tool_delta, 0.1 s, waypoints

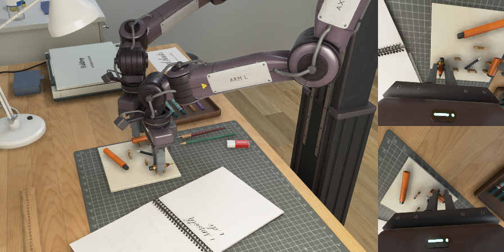R -142 634 980, 0 100 -2, 38 1 92, 16. L -76 646 845, 0 100 0, -34 0 94, 18. Base. Camera 1432, 0 53 85, 100 0 0

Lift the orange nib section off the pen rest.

R499502507499501502501 L500499502500500500482 B500500500
